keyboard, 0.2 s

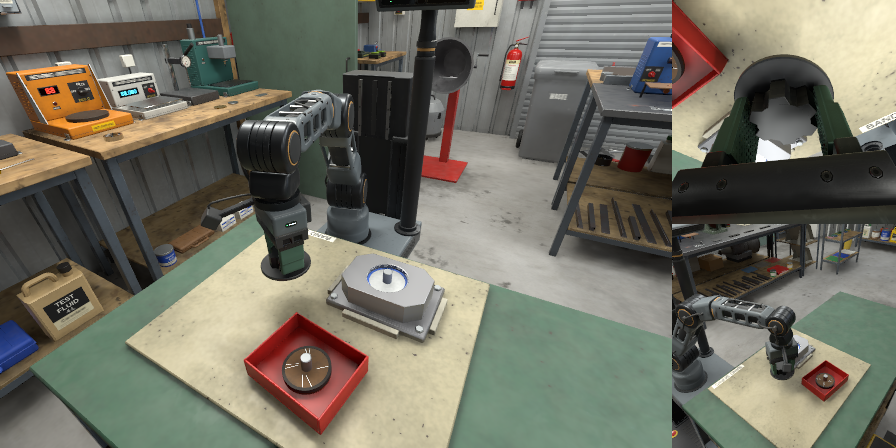R -96 342 444, 0 100 0, -49 0 87, 51. Base. Camera 454, -2 54 84, 100 3 0

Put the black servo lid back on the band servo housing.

> d26 r3 s1 q8 x10
